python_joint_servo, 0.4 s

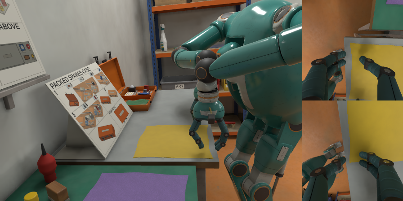R joints 84 2 -71 88 65 -97 116, 317 155 34, 4 -1 -100, 96 -29 4, 32, tips 0 -25 145, 12 24 147, -12 24 147. L joints 57 86 -61 121 -98 72 33, 369 337 33, -1 -1 -100, 95 -30 -1, 32, tips 0 25 145, 12 -24 146, -12 -24 146. Torso joints 465. Base. Camera 601 974 400, -9 -95 -30, -99 13 -9
right.servo_j([1.461, 0.042, -1.239, 1.542, 1.133, -1.687, 2.020])
right.gripper.move(0.032)
right.move_thumb(0.000, -0.025, 0.145)
right.move_index(0.012, 0.024, 0.147)
right.move_middle(-0.012, 0.024, 0.147)
left.servo_j([0.994, 1.501, -1.062, 2.103, -1.719, 1.265, 0.569])
left.gripper.move(0.032)
left.move_thumb(0.000, 0.025, 0.145)
left.move_index(0.012, -0.024, 0.146)
left.move_middle(-0.012, -0.024, 0.146)
torso.move(0.465)
base.move(0.000, 0.000, 0.000)

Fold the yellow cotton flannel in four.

right.servo_j([1.442, 0.049, -1.244, 1.515, 1.125, -1.663, 1.998])
left.servo_j([0.989, 1.473, -1.072, 2.063, -1.747, 1.256, 0.535])
